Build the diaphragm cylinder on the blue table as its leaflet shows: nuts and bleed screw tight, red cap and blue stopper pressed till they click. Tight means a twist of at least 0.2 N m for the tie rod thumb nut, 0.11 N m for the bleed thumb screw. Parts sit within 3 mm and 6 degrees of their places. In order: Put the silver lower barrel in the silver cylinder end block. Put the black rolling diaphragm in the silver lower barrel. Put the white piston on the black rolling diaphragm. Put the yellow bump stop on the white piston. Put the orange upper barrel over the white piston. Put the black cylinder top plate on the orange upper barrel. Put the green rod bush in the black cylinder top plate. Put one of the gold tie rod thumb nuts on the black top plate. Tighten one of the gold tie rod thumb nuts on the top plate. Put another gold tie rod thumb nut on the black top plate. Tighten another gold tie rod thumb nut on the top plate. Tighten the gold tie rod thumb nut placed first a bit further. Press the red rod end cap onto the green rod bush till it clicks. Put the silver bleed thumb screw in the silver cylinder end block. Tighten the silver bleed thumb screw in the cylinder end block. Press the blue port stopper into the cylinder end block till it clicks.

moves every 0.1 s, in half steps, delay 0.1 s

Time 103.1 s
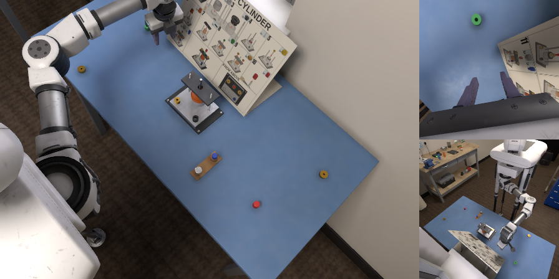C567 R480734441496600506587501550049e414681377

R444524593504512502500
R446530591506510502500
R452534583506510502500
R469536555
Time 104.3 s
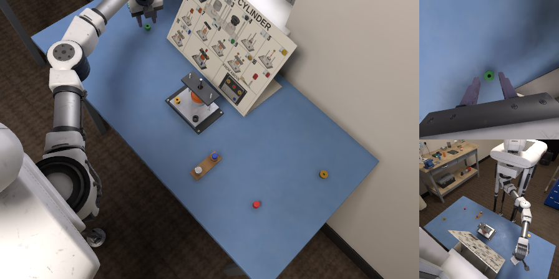C567 R463747467495599511592500539042e425688380

R500510500500500500495
R500522500
R500530502
R500526502
hold
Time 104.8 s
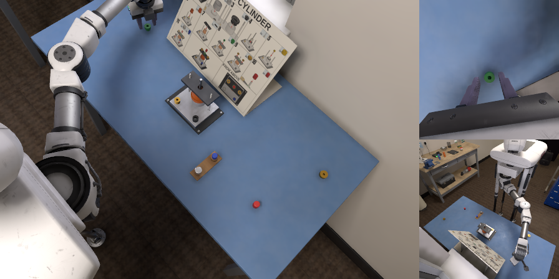C567 R463751467495599511592500539037e425690380

hold
R500500500
R500500500500500500480
hold
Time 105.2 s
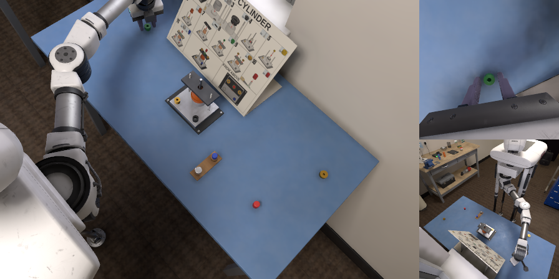C567 R463753467495599511592500539037e425691380

hold
hold
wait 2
R506480490500498500500
R513458478
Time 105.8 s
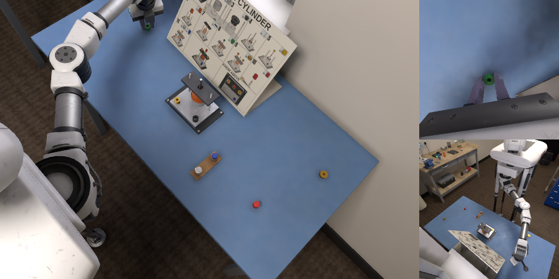C567 R463753467495599511592500539023e425691380

R529442451502494500500
R544440429500490500500
R552442415500488500500e462474491
R556444411498488500500
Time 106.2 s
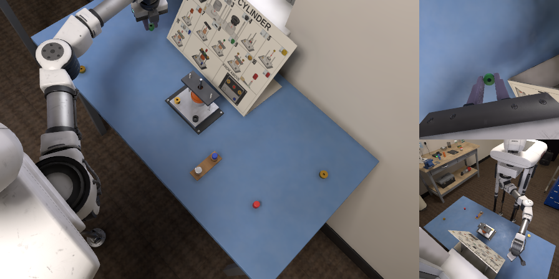C567 R469743458495599512590500543023e418685379

R556446409498488500500
R556446411498488500500
R554444411498488500500
R554446411498488500500
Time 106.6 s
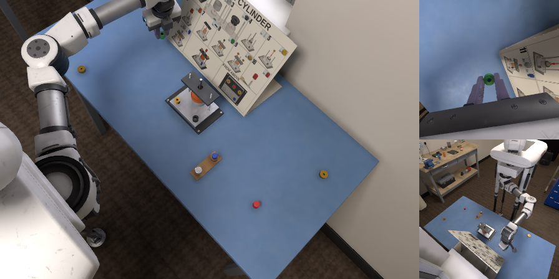C567 R481731440494599511586500551023e413680377

R556446409498490500500
R556446409498490500500
R556446409498488500500
R556446411498488500500
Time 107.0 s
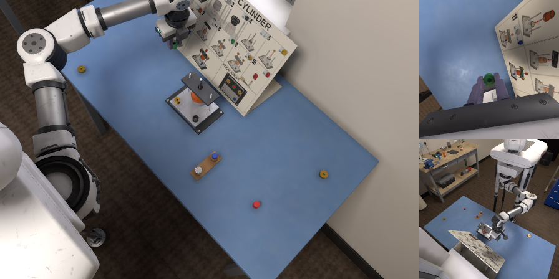C567 R492720422492599510582500557023e415673376

R558446411498488500500
R556446411500488500500
R556446411500488500500
R550452417500490500500
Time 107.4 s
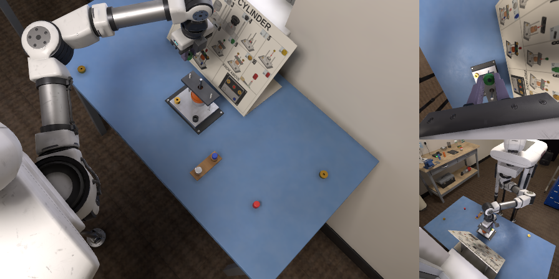C567 R503709403492599510577500564023e421665376

R537480441498492500500
R519510470
R508518488
R504512496500500498500
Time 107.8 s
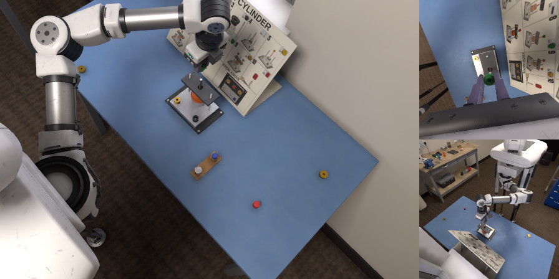C567 R511704391491599509573501569023e427661376

R502504498
hold
R500500500
hold
hold
